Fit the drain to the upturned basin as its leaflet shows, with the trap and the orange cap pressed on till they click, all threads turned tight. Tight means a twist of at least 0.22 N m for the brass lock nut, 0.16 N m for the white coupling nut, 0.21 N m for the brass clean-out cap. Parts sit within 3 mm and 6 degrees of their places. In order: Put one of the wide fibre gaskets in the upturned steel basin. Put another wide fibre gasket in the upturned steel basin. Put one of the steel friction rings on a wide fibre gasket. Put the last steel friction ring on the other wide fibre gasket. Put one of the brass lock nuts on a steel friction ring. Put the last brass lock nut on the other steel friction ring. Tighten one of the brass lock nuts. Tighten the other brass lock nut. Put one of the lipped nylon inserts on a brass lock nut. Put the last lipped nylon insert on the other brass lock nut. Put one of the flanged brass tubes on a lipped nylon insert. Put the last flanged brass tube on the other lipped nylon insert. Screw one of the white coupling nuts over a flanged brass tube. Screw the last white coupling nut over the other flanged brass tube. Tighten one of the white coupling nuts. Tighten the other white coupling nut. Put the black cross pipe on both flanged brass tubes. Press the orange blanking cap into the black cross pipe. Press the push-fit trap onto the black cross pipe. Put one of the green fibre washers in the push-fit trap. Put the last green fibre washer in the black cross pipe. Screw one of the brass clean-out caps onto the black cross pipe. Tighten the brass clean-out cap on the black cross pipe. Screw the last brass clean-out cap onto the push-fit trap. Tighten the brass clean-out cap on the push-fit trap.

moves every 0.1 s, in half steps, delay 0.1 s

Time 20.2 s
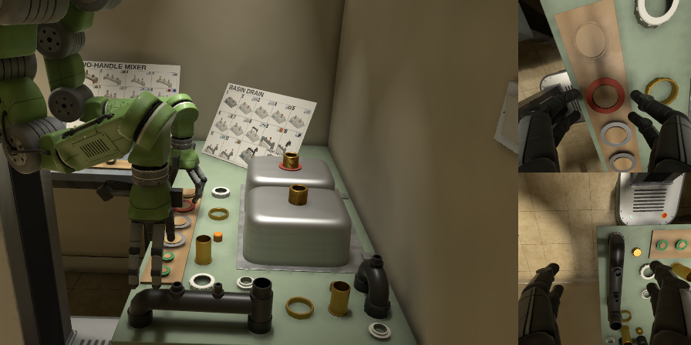C522 R459611425500600500497500600126t518426647i518574647m482574647r482426647e396574461 L451642553500600500597500476073t519545646i518455646m482455646r482545647e374578559

L502540501t500497500i500503500m500503500r500497500
L498534501t500491500i500509500m500509500r500492500
L498520499t500488500i500512500m500512500r500488500
L500508500t500497500i500503500m500503500r500497500
Lt500497500i500506500m500506500r500494500
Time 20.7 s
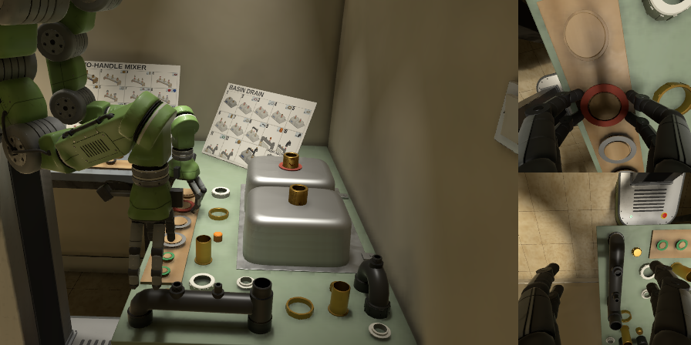C522 R460611425500600500497500600126t518426647i518574647m482574647r482426647e396574461 L451650553500600500597500476059t519537646i518462646m482462646r482538647e375579559

L498502501t500493499i500511499m500511499r500490499
Lt500490499i500514498m500514498r500487498
Lr500487498
L498494499
L500482500
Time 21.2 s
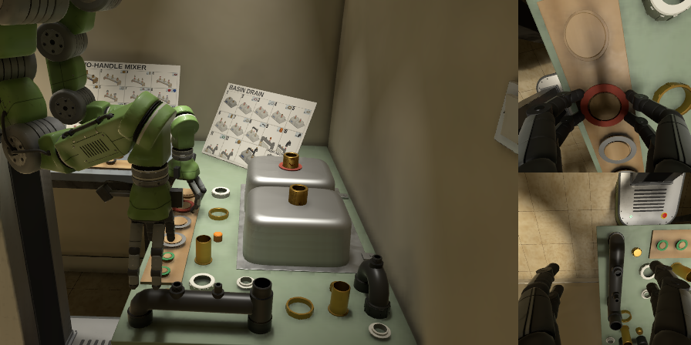C522 R459611425500600500497500600126t518426647i518574647m482574647r482426647e396574461 L451650553500600500597500476057t519537647i518463646m482463646r482537646e375579559

L507460498
L517442493
L542426479
L566418470502502501500
L584422463
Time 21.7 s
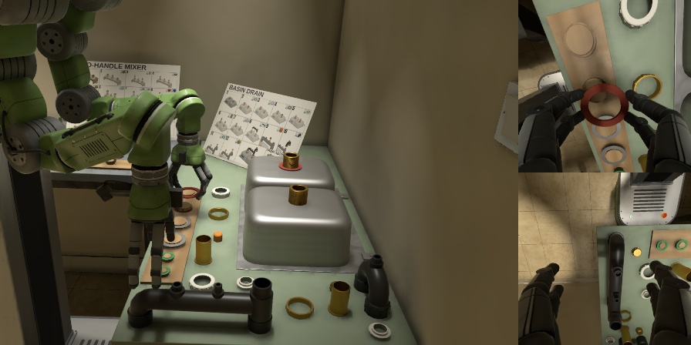C522 R459611425500600500497500600126t518426647i518574647m482574647r482426647e396574461 L458635550500600500597500476057t519536647i518463646m482463646r482537646e379579559

L594430458
L597438454
L600442453498500499500
L602448452
L604454452
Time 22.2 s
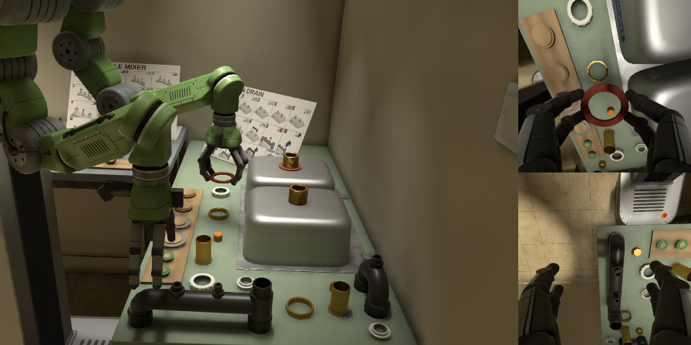C522 R460611425500600500497500600126t518426647i518574647m482574647r482426647e396574461 L484618537500600500597500475057t519536647i518463646m482463646r482537646e409575554

L604460452
L607466451
L609472450
L607478451
L600490453
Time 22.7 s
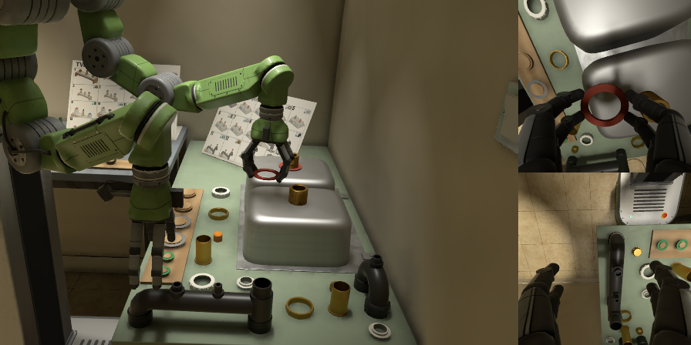C522 R460611425500600500497500600126t518426647i518574647m482574647r482426647e396574461 L514608523499600500597501475057t519536647i518463646m482463646r482537646e440565545

L589500460
L560510474
L531516486
L510514495
hold
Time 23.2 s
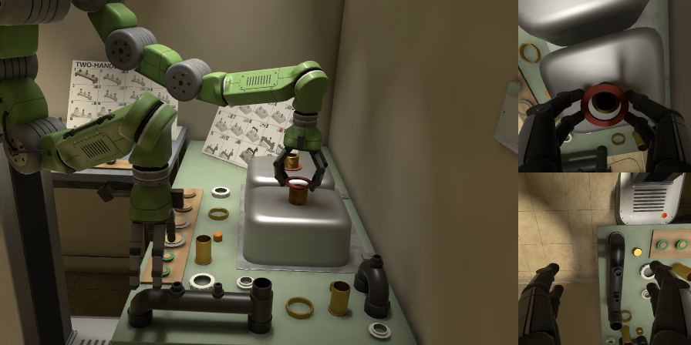C522 R460611425500600500497500600126t518426647i518574647m482574647r482426647e396574461 L531610514499600500597501475057t519536647i518463646m482463646r482537646e458554538

hold
hold
hold
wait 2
L499500504500502500500
hold
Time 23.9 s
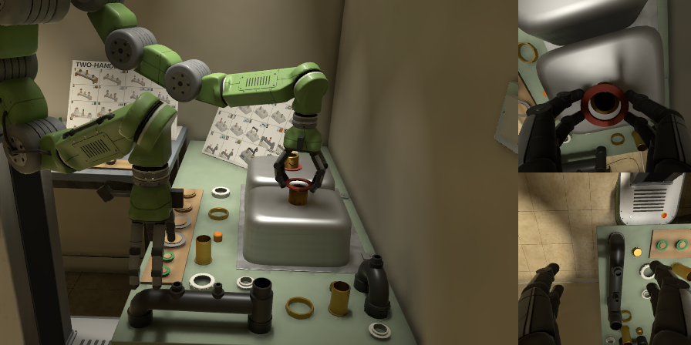C522 R460611425500600500497500600126t518426647i518574647m482574647r482426647e396574461 L531610514500600500597500475057t519536647i518463646m482463646r482537646e458554538

hold
hold
L499504504
L499510504
L499514504
L497518503
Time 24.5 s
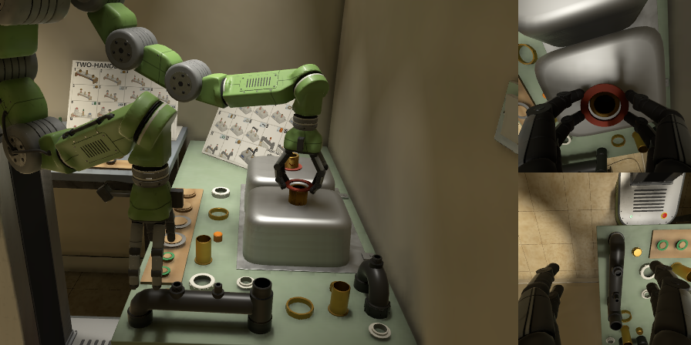C522 R460611425500600500497500600126t518426647i518574647m482574647r482426647e396574461 L532612515500600500597500474057t519536647i518463646m482463646r482537646e458554538

L498526501
L498536501
L498532501t499488497i500516497m500511498r500491499
L498520501t499487498m500508499r500491499
L498508501t500501501i500495502m500494502r500506502
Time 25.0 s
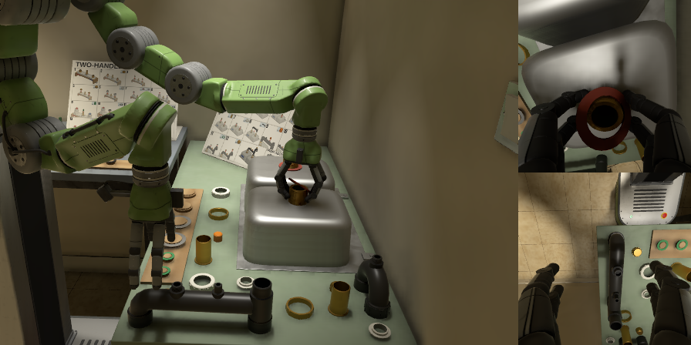C522 R460611425500600500497500600126t518426647i518574647m482574647r482426647e396574461 L532619515499600500597501475041t519530646i518474645m482474645r482526645e458556538

Lt500506502i500491503m500492502r500508502
Lt500508502i500489503m500491502r500509502
Lt500503501i500496501m500496501r500504501
Lm500499500r500502500
Lt500499500m500501500
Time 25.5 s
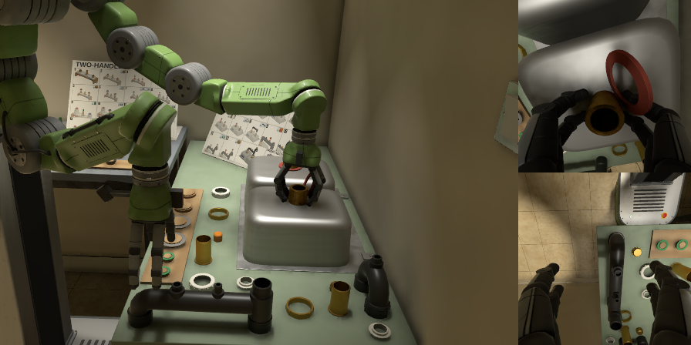C522 R460611425500600500497500600126t518426647i518574647m482574647r482426647e396574461 L532620515500600500597500475048t518532647i518468647m482467647r482532647e458556538

Lm500502500
Lr500499500
hold
hold
Li500499500
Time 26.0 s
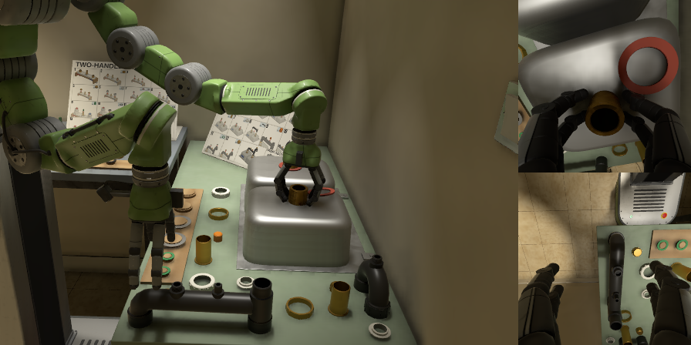C522 R460611425500600500497500600126t518426647i518574647m482574647r482426647e396574461 L532620515500600500597500475047t518532647i518468647m482468647r482532647e458556538

hold
hold
Lr500499500
hold
L498492501
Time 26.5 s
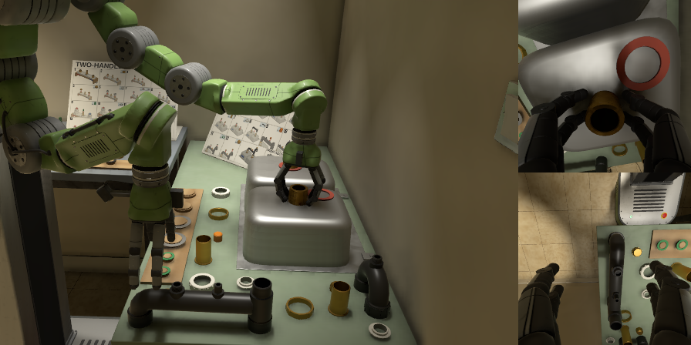C522 R460611425500600500497500600126t518426647i518574647m482574647r482426647e396574461 L532620515500600500597500475047t518532647i518468647m482469647r482532647e458556538

L498482501m500500499
L499464502i500501500
L499448502
L498448501m500500501
L498462501m500500501
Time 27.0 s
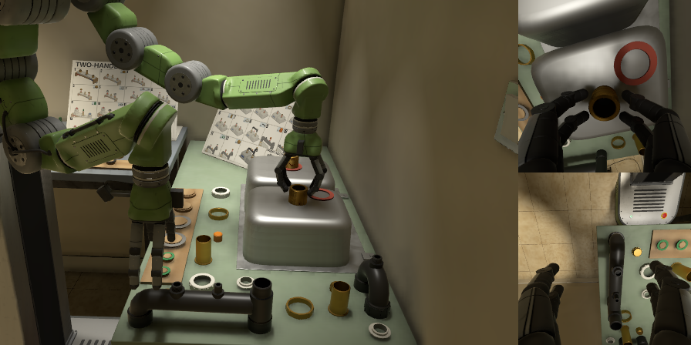C522 R460611425500600500497500600126t518426647i518574647m482574647r482426647e396574461 L532612515500600500597500475047t518532647i518468647m482469646r482531647e458555538

L498478499
L498490501
hold
hold
hold
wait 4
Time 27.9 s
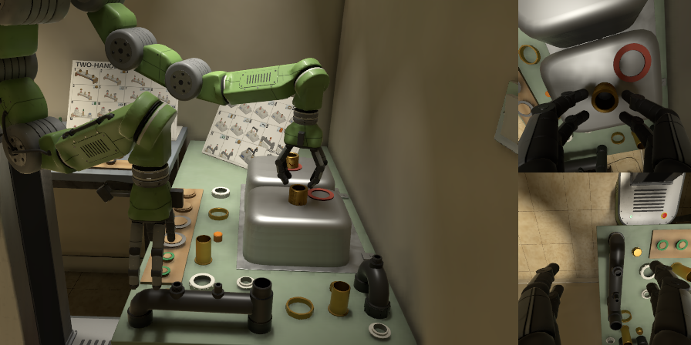C522 R460611425500600500497500600126t518426647i518574647m482574647r482426647e396574461 L532608515500600500597500475047t518532647i518469647m482469647r482531647e458553538

Li500499500m500499500r500501500
Lt500507502i500493502m500493502r500508502
Lt500522503i500480503m500479503r500520503
Lt500532502i500466501m500465501r500534501
Lt500534498i500465498m500465498r500535498
Lt500521497
Lt500511497i500487497m500488497r500513497
